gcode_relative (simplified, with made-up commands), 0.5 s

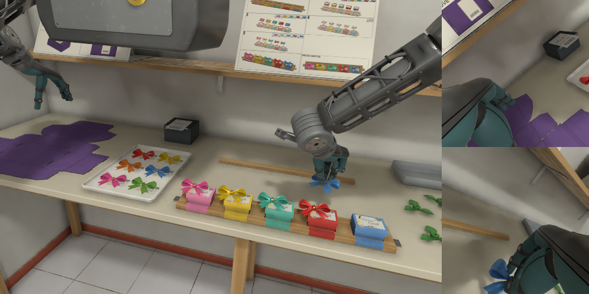R 206 -406 109, 16 -12 -98, 87 -45 19, 8, tips 16 34 125, 24 56 126, 6 56 126, -10 43 56. L 144 475 207, 1 -1 -100, -100 2 -1, 96, tips 15 12 123, 21 -106 124, 4 -106 125, -13 -107 122. Base. Camera -491 -363 476, 85 32 -41, 37 -93 5

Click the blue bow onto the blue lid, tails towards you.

T1 G91 G1 X-26.6 Y-48.2 Z-5.3 A-0.2 B4.2 C17.9 S0.0
